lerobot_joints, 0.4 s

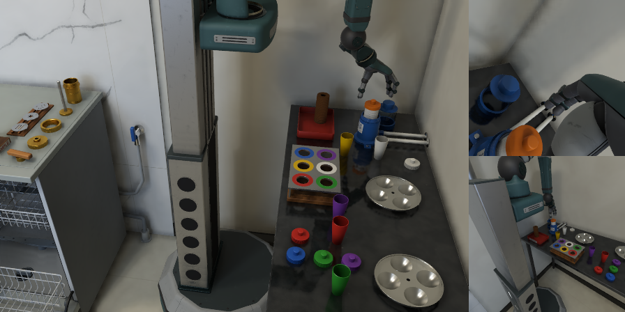R joints -18 57 123 -37 -2, 492 152 1040, 1 -1 -100, 95 33 1, 87, tips 15 -4 124, 21 98 126, 4 98 125. Torso joints 964. Camera 242 -1271 1766, -13 80 -58, 99 16 0
{"j1.pos": -17.6, "j2.pos": 56.7, "j3.pos": 123.0, "j4.pos": -37.1, "j5.pos": -1.7, "grip.pos": 91, "thumb_x.pos": 15.1, "thumb_y.pos": -4.3, "thumb_z.pos": 124.5, "index_x.pos": 21.1, "index_y.pos": 97.8, "index_z.pos": 125.6, "middle_x.pos": 3.7, "middle_y.pos": 98.3, "middle_z.pos": 125.3, "t1.pos": 964.0}

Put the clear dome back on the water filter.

{"j1.pos": -23.9, "j2.pos": 57.4, "j3.pos": 116.9, "j4.pos": -37.6, "j5.pos": -25.7, "grip.pos": 92, "thumb_x.pos": 15.2, "thumb_y.pos": -4.6, "thumb_z.pos": 124.5, "index_x.pos": 21.1, "index_y.pos": 98.2, "index_z.pos": 125.5, "middle_x.pos": 3.7, "middle_y.pos": 98.8, "middle_z.pos": 125.3, "t1.pos": 963.9}
